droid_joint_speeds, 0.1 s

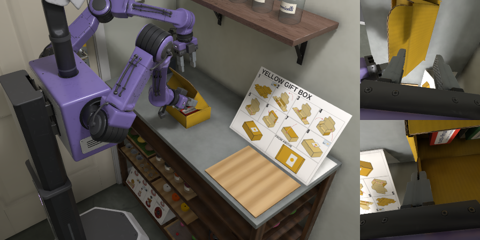R joints 146 1 29 131 -127 -57 162, 517 -95 124, 84 2 -54, -6 100 -5, 2. L joints 127 9 57 70 -18 -92 -16, 564 16 235, 5 -9 -99, 100 -1 5, 52. Torso joints 729. Base. Camera -228 -1040 980, 46 64 -62, 82 -58 1

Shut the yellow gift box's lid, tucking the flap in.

[0.01, 0.02, -0.01, 0.00, 0.00, 0.06, -0.04, 1.00, 0.10, 0.12, -0.03, 0.41, -0.12, 0.24, 0.08, 0.45, 0.000, 0.000, 0.000, 0.00]
